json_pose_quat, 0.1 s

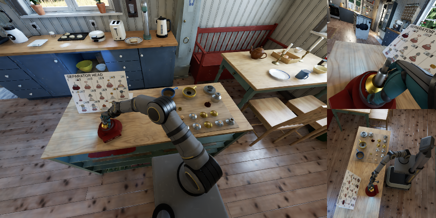R 442 475 88, -27 32 -91, 74 67 2, 41, tips 13 3 105, 12 78 105, 5 37 62. Base. Head -8 52. Camera 14 149 724, 61 -9 -79, -15 -99 0
{"arm": {"position": [0.442, 0.475, 0.088], "rotation": [0.195, -0.393, -0.894, -0.094], "gripper": 0.041, "thumb": [0.013, 0.003, 0.105], "index": [0.012, 0.078, 0.105], "middle": [0.005, 0.037, 0.062]}, "base": [0.000, 0.000, 0.000], "head": [-0.148, 0.908]}

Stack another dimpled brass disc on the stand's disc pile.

{"arm": {"gripper": 0.048, "thumb": [0.011, -0.004, 0.104], "index": [0.013, 0.078, 0.105]}}
